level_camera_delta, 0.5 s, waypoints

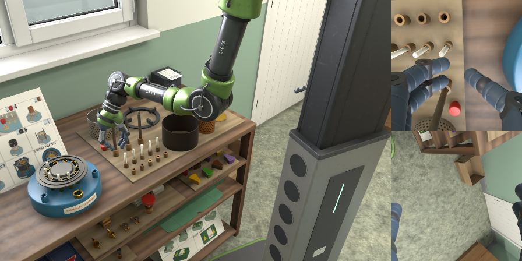R 452 683 1170, -26 84 48, -41 -55 73, 126, tips 0 -75 146, 12 74 147, -12 74 147. L -261 793 1038, 10 99 -1, -82 8 -57, 17, tips 0 17 146, 12 -17 146, -12 -17 146. Base. Camera 909, 2 57 82, 100 -3 0

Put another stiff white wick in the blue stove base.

R500500500i500500500m500500500 L525534508501499500499t500500500i500501500m500500500 B500500500
